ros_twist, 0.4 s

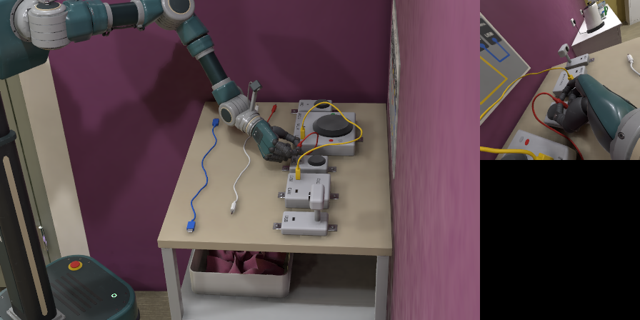R 451 -652 862, 58 -73 -38, -78 -62 1, 0, tips 18 37 105, 19 56 108, 7 45 63, -10 43 56, -22 42 51. Base. Camera -860 -1865 1981, 56 63 -54, 72 -70 -6

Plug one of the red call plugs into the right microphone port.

twist: {linear: {x: 0.018, y: -0.025, z: -0.023}, angular: {x: -0.01, y: -0.02, z: -0.02}}
gripper: {position: 0.000}
thumb: {thumb_x: 0.000, thumb_y: 0.000, thumb_z: 0.000}
index: {index_x: 0.000, index_y: 0.000, index_z: 0.000}
middle: {middle_x: 0.000, middle_y: 0.000, middle_z: 0.000}
ring: {ring_x: 0.000, ring_y: 0.000, ring_z: 0.000}
little: {little_x: 0.000, little_y: 0.000, little_z: 0.000}
cmd_vel: {linear: {x: 0.000, y: 0.000}, angular: {z: 0.000}}
